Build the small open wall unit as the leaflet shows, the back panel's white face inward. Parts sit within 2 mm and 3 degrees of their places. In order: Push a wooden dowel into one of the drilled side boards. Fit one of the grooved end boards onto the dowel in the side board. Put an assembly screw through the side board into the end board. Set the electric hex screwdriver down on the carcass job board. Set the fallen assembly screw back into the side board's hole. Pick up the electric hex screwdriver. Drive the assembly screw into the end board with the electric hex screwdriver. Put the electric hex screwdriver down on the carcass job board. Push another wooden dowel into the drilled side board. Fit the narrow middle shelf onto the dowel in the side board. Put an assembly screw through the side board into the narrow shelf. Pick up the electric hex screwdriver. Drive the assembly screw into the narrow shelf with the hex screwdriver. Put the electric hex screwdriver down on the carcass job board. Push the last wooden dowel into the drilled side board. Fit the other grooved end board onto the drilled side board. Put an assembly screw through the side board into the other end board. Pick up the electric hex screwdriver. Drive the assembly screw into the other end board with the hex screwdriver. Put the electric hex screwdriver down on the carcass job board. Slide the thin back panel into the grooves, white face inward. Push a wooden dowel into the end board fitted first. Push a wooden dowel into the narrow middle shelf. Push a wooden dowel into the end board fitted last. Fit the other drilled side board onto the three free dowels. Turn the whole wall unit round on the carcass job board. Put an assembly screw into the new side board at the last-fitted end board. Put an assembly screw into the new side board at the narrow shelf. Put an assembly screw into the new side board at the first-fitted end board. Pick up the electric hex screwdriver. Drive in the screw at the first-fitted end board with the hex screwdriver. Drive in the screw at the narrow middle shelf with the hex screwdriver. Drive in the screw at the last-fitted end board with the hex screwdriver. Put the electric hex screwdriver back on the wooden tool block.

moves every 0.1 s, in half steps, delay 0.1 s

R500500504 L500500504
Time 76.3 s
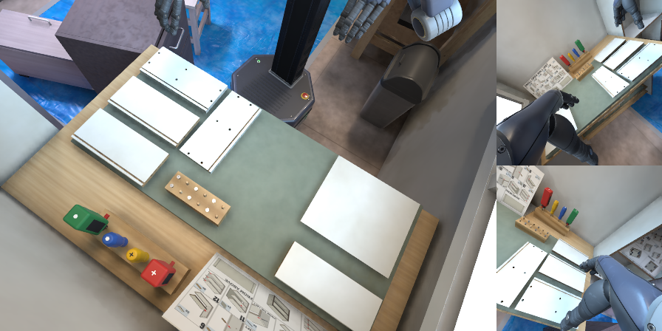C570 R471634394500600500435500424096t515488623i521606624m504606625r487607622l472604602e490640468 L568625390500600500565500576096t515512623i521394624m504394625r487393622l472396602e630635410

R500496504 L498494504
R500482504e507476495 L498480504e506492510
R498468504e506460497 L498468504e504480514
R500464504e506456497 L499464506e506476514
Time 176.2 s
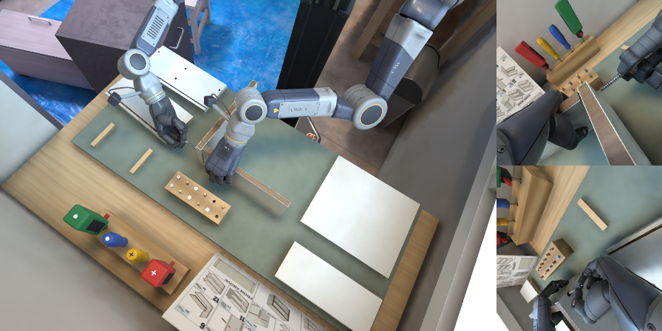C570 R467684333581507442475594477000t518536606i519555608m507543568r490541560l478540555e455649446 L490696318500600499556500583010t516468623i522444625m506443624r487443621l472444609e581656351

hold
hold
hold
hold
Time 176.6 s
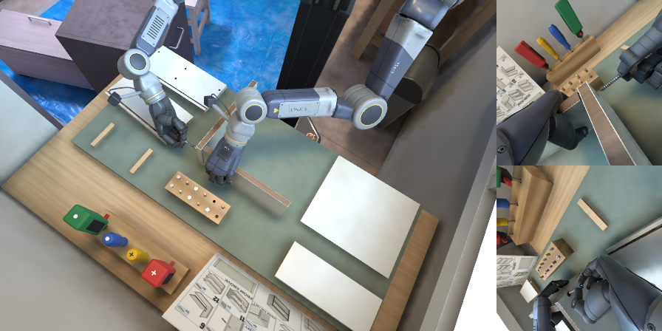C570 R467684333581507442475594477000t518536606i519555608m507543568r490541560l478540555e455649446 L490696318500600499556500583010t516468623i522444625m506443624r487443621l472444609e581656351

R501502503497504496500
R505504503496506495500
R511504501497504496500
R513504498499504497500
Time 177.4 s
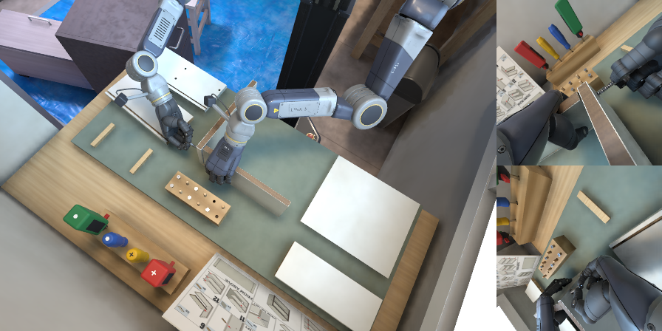C570 R472684331579504438477594476000t518536607i519555608m507543568r490541560l478540555e458651447 L490696318500600499556500583010t516468623i522444625m505443624r488443621l473444609e580656351

R508502497
R505502498
hold
hold
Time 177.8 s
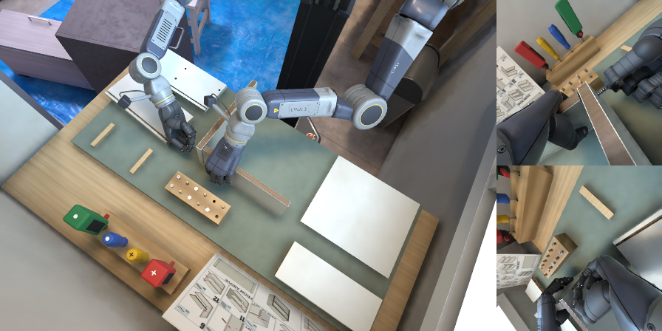C570 R473684330579504438477594476000t518536607i519555607m507543568r490541560l478540555e458652446 L490696318500600499556500583010t516468623i522444625m503443624r488443621l473444609e581656351

hold
Lt503460478m502514493l501502500
hold
R499504502
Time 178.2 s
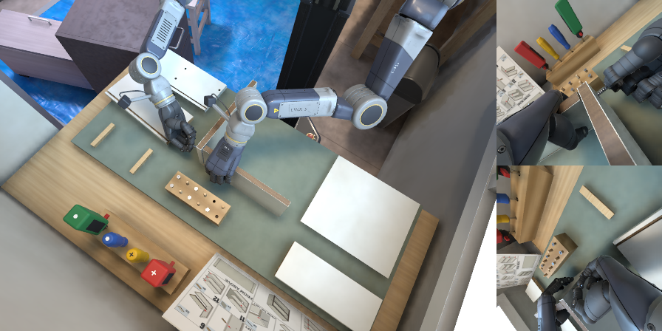C570 R473684330579504438477594476000t518536607i519555607m507543568r490541560l478540555e458652446 L490696318500600500556500583010t516468623i522444625m504443625r488443621l473444609e581656351

hold
hold
hold
hold
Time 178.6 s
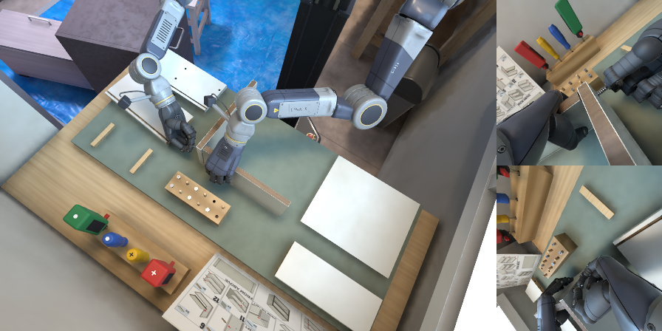C570 R473684330579504438477594476000t518536606i519555607m507543568r490541560l478540555e458652446 L490696318500600499556500583010t516468623i522444625m504443625r488443621l473444609e581656351

hold
hold
hold
hold
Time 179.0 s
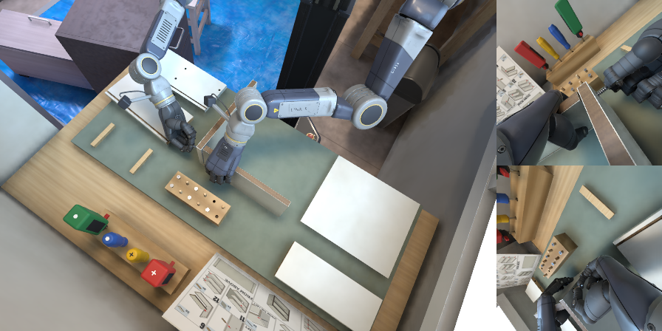C570 R473684330579504438477594476000t518536606i519555607m507543568r490541560l478540555e458652446 L490696318500600499556500583010t516468623i522444625m504443625r488443621l473444609e581656351

Rt499502499
Rt500501500i500499500 Lt503460479m501515492r501507497l501503499
Rt500499500i500501500
Rt501498500i500502500
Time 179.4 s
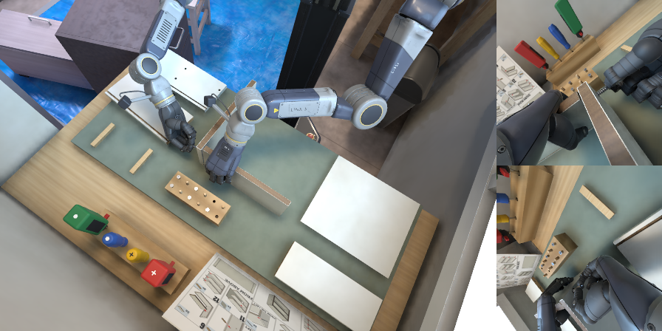C570 R473684330579504438477594476000t518536607i519555608m507543568r490541560l478540555e458652446 L490696318501600500556500583010t516468623i522444625m506443624r488443621l473444609e581656351

Rt501496501i500503500
Rt500495500i499505500
Rt500495500i499508500m500500503r500500502l500500502
Rm500500505r500499504l501499502
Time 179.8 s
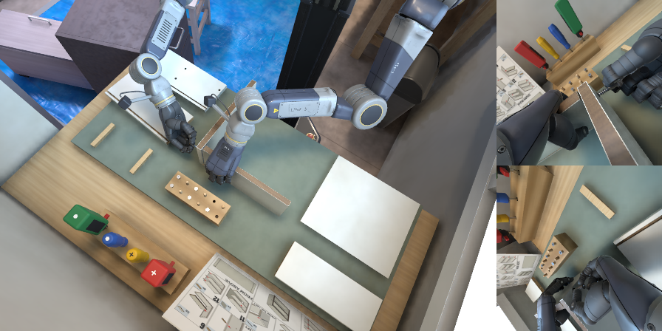C570 R473684330579504438477594476007t518531607i518561607m507543569r490541561l478540555e458652446 L490696318501600500556500583010t516468623i522444625m507443624r488443621l473444609e580656351

Rt499498500r500499505l501499503
Rm499500503r500499503l500500502
Rr500500502l500500502
hold
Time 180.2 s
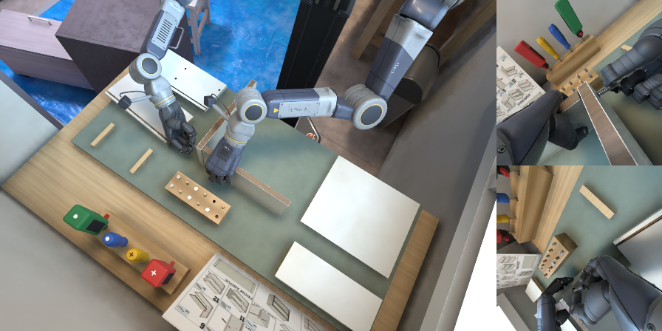C570 R473684330579504438477594476010t517529607i518565608m506543573r490540565l478539559e458652446 L490696318501600500556500583010t516468623i522444625m507443624r488443621l473444609e580656351

Rm500500501
hold
hold
hold
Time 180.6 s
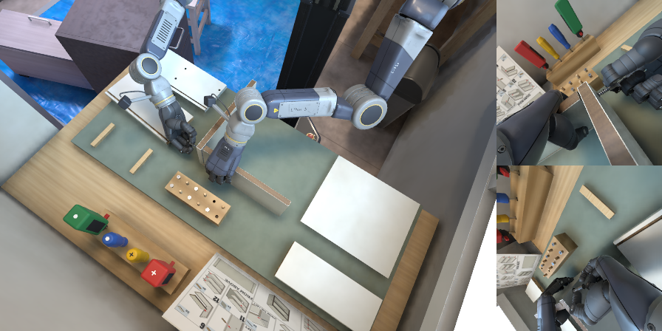C570 R473684330579504438477594476010t517529607i518565608m506543574r490540566l479539559e458652446 L490696318501600500556500583010t516468623i522444625m507443624r488443621l473444609e580656351

hold
Lt502460479m498516491l502503499
hold
hold
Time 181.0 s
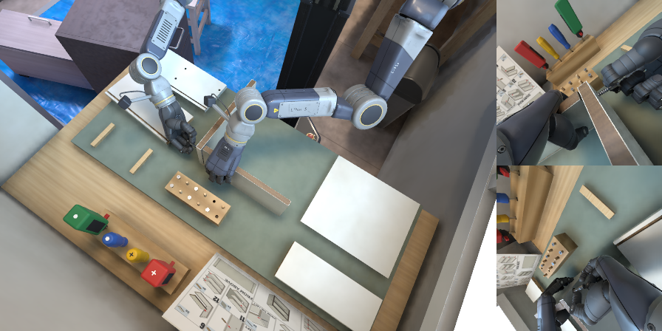C570 R473684330579504438477594476010t517529607i518565608m506543574r490540566l479539559e458652446 L490696318501600500556500583010t516468623i522444625m506443624r488443621l473444609e580656351

hold
hold
hold
Ll501502499
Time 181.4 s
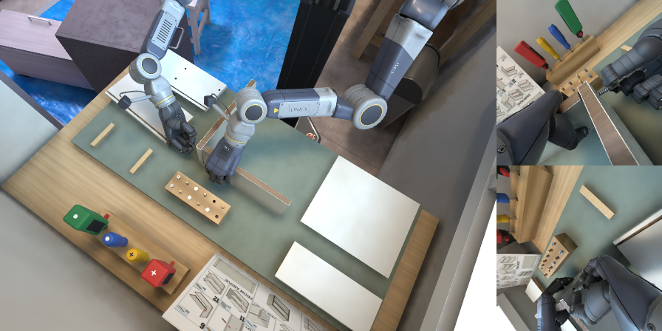C570 R473684330579504438477594476010t517529607i518565608m506543574r490540566l479539559e458652446 L490696318500600500556500583010t516468623i522444625m506444624r488443621l474444609e581656351

hold
R495502504
R491502509 L498506504505498498500
R484498514 L498506504506498497500
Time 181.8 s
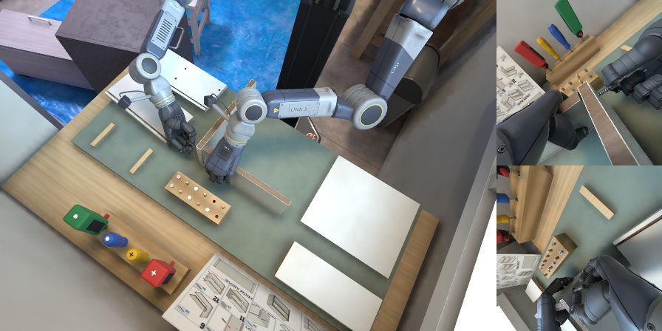C570 R473684330579504438477594476010t517529607i518565608m506543574r490540566l479539559e458652446 L490696318501600501556499583010t516468623i522444625m506443624r488443621l473444609e580655351

R474494523 L498506504506500497500l500501500
R466484530 L498506504506500497500
R460470533
R461464531e481478515 Lt502461479l501502499
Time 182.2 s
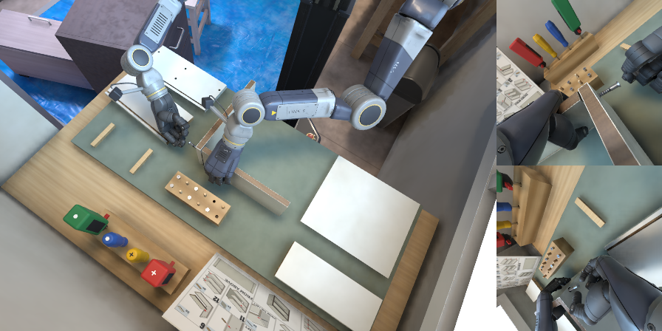C570 R467681335579504438477594476010t517529607i518565608m506543574r490540566l479539559e458651449 L489696318503600504556495583010t516468623i522444625m506443624r488443621l473444609e579654350

R471470525
R482480518
R491492509
hold
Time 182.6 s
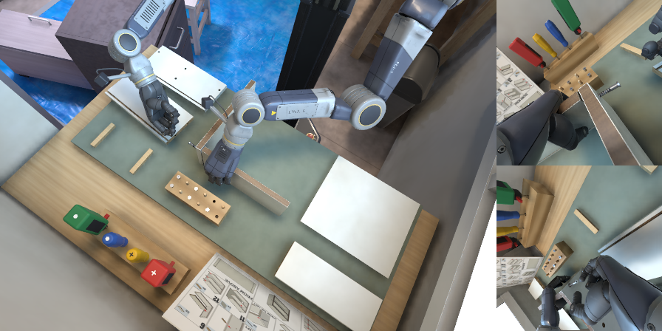C570 R461675339579504438477594476010t517529607i518565608m506543574r490540566l479539559e455647453 L489696318503600504556495583010t516468623i522444625m506443624r488443621l473444609e579654350

hold
hold
hold
hold
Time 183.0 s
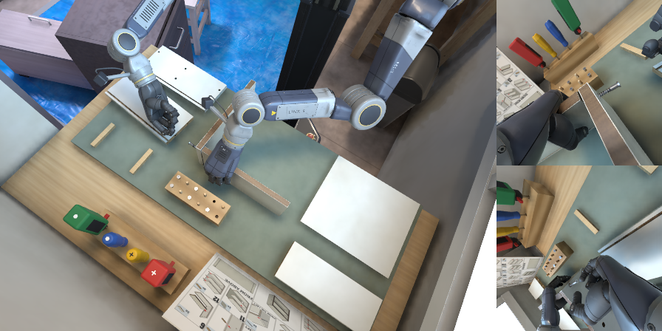C570 R461675339579504438477594476010t517529607i518565608m506543574r490540566l479539559e455647452 L489696318503600504556495583010t516468623i522444625m506443624r488443621l473444609e579654350

Ri500500501
Rt501497505i499505507m500500505r500499502
Rt501485514i498518516m499507525r500499516l501498506
Rt501472517i500531516m498532545r498512541l501502529
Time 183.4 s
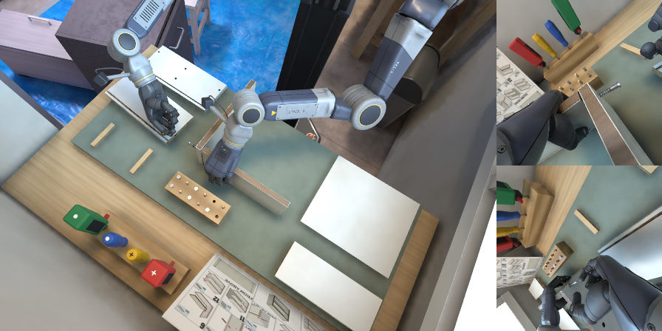C570 R461675339579504438477594476019t518524613i516573617m505543584r490539571l479538561e455647453 L489696318503600504556495583010t516468623i522444625m506443624r488443621l473444609e579654350

Rt500467511i504532507m498557542r496545552l497528547
Rt498475503m499555523r497559537l492557537
Rt497487498i503508498m500529504r500551512l492556514
Rm500512499r501523499l497534496
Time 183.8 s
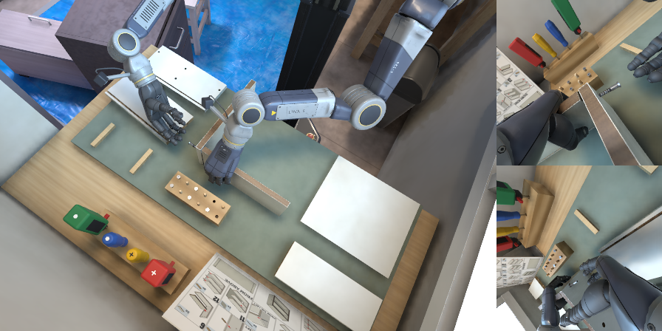C570 R461675339579504438477594476096t516489624i520605624m504602626r487595624l472588609e455647453 L489696318503600504556495582010t516468623i522444625m506443624r488443621l473444609e579654350

Rr501512498l500516493
Rm500503500
Rt500503501i500497501m500498500r500499500l500503499 Lt501461480m499517490l501501500
R496500503t500514501i500485501m500489500r500489500l500494504
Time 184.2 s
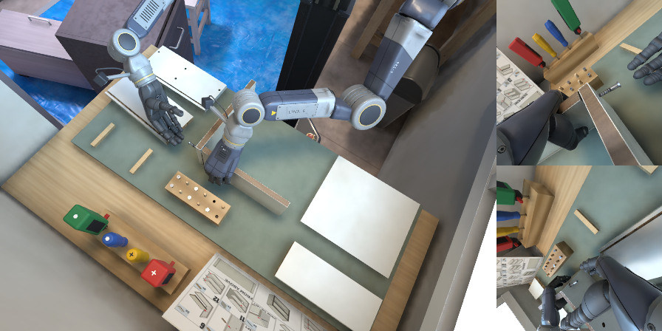C570 R461675339579504438477594476096t515489623i521605624m504606625r488606622l472604602e455647453 L489696318503600504556495582010t516468623i522444625m506444624r488443621l473444609e579654350

R491498504t500516501i500484501m500488500r500489500l500492504
R483492507t500512500i500488500m500488500r500489500
R476488508t500511500i500490500m500488500r500489500l500494503
R471486507t500507500i500495500m500488500r500489500l500489503
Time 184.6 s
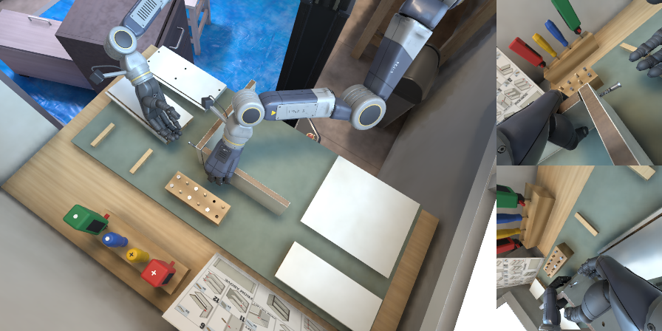C570 R458673340579504438477594476067t515507624i521587625m504590625r488590622l472595607e454646452 L490696318503600504556495583010t516468623i522444625m508444624r488443621l474444609e579654350

R469484507t500505500i500495500m500495500r500496500l501489502
R467484507t499500500i500499500m500501500r500496500 Li497524487m497518489
R466484509t500505500i500497500m500501500
R468484510t500499500i501500500 L500506504
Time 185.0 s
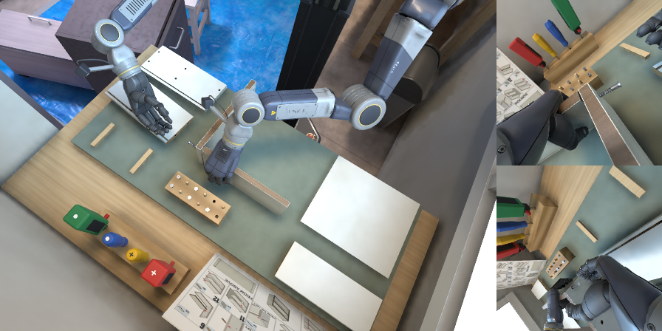C570 R452669341579504438477594476059t515511625i521583625m504585625r488584622l473584609e452644452 L489696318503600504556495583010t516468623i522444625m506444624r488443621l474444609e579654350

R467484507t500504500i500497500m500497500e481480492 Lm500516491
R469484507t500499500i501500500m500497500e480480492
R471486507i500501500
R476490508i500501500
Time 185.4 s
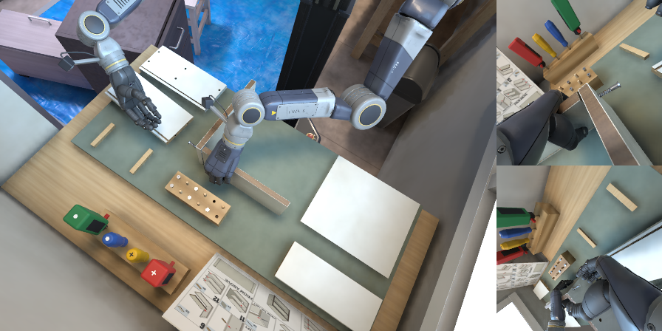C570 R445665342579504438477594476055t515513625i521581625m504583625r488582622l473584609e448640451 L489696318503600504556495582010t516468623i522444625m503444624r488444621l473444609e579654350

R484494505
R491498504
hold
R496502503
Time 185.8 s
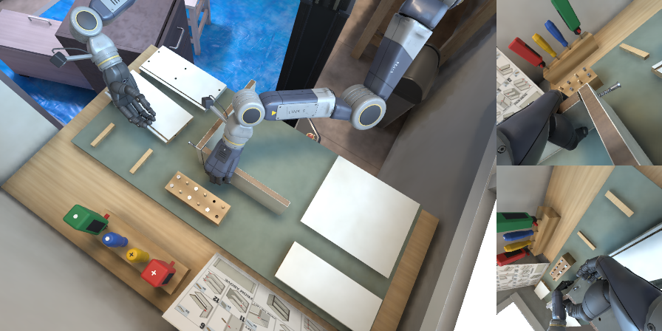C570 R443664343579504438477594476055t515512625i521582625m504582625r488582622l473584609e447639451 L489696318503600504556495582010t516468623i522444625m503444624r488444621l473444609e579654350

Ll500501500
hold
hold
R499502502
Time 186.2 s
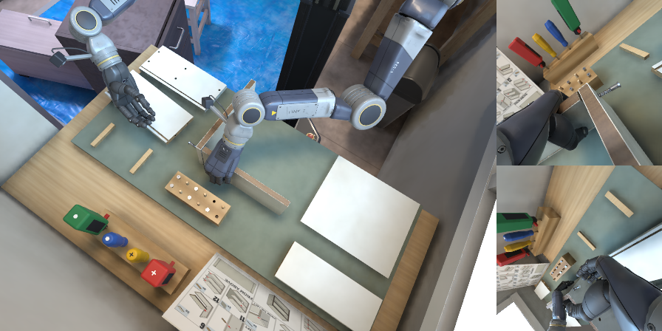C570 R442664343579504438477594476055t515512625i521582625m504582625r488582622l473584609e447639451 L489696318503600504556495582010t516468623i522444625m503444624r488444621l473444609e579654350

R501504498499500502500 Ll500502499
R504510493500498504500
R507516486501498507500
R509520478501500512500e502512479
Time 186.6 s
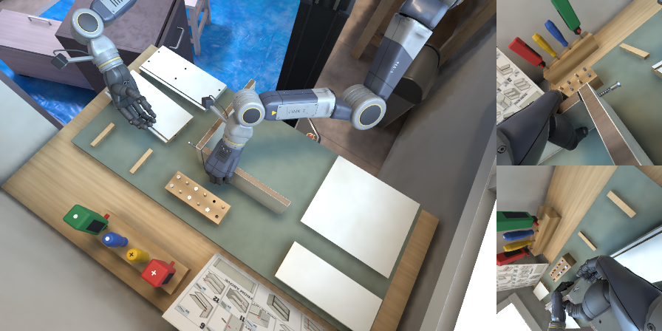C570 R444665341579507439474593476055t515512625i521582625m504582625r488582622l473584609e447639449 L489696318503600504556495582010t516468623i522444625m503444624r488444621l472445609e579654350

R513522471501500516500e507518474
R520526463499500520500e507518470
R522526458498500521500e508520468
R525526452496500525500e509522462
